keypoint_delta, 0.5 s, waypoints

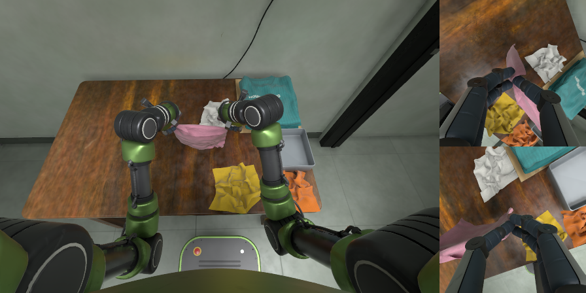R 39 577 420, 0 93 37, 92 14 -35, 0, tips 0 -6 146, 12 4 147, -12 5 148. L -167 576 419, -7 91 40, 63 -27 73, 0, tips 0 7 146, 12 -5 148, -12 -6 147. Base. Head 0 60. Camera 859, 0 87 50, 100 0 0

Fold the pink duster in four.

R499500498501501500501501500t500512494i500490496m500489495 L501501498497499501498499500t500487494i500511495m500510495 B500500500 E501500
